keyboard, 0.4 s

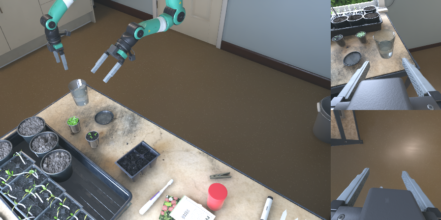R -561 901 1257, 0 100 0, -67 0 74, 80. L -280 744 959, -62 52 -59, -69 0 72, 80. Base. Camera 1637, 0 71 71, 100 0 0

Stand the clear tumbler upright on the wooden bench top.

-
